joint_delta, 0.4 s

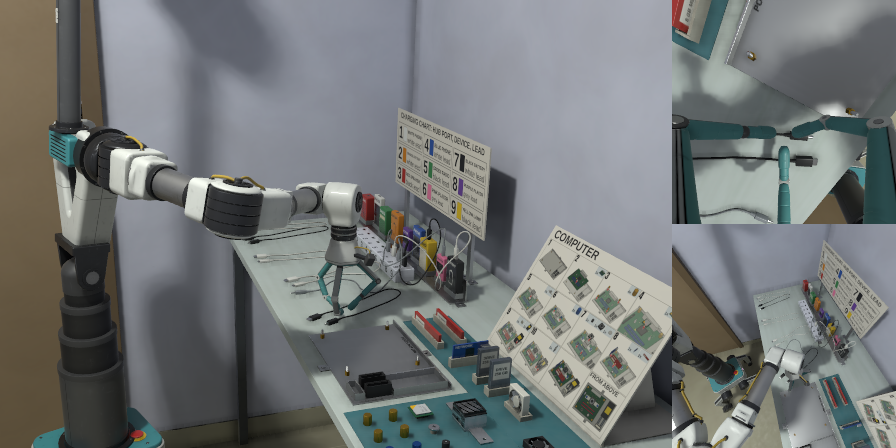R joints 88 87 -96 120 83 -80 -125, 446 -481 9, 0 0 -100, -93 36 0, 23, tips 0 -18 167, 16 9 168, -15 9 167. Torso joints 293. Base. Camera -591 -1814 796, 58 76 -31, 80 -60 1

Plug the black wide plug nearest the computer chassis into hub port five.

R517481483510498498529501t500500500i500500500m500500500 B495485500
